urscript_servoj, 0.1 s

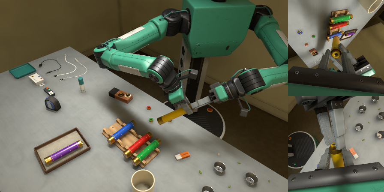R joints 71 61 -56 100 -73 82 -43, 597 -294 206, 11 56 -82, 98 -18 1, 29. L joints 78 -2 -69 69 -77 60 -89, 601 -269 221, -14 -81 -57, 57 -54 62, 31. Torso joints 570. Camera 1181 -557 793, -75 11 -65, 14 99 1
servoj([1.2318, 1.0713, -0.9842, 1.7450, -1.2781, 1.4301, -0.7551]) # right
rq_move(187) # right
servoj([1.3626, -0.0273, -1.2045, 1.2043, -1.3452, 1.0398, -1.5461]) # left
rq_move(184) # left
set_torso([0.570])

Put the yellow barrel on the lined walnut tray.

servoj([1.2324, 1.0713, -0.9843, 1.7450, -1.2784, 1.4310, -0.7547]) # right
rq_move(255) # right
servoj([1.3785, -0.0229, -1.2320, 1.2009, -1.3117, 1.0185, -1.0977]) # left
